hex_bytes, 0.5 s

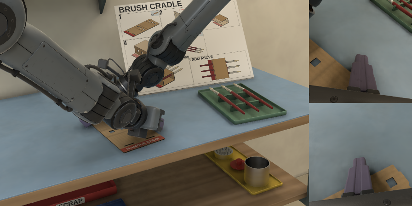R -210 395 911, -82 54 -18, -21 0 98, 0. L -20 395 861, 39 54 74, 89 0 -47, 0. Base. Camera 413, -3 37 93, 100 8 0

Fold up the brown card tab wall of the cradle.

7B18E176672980788EFF872477966F800800800FFF800800800
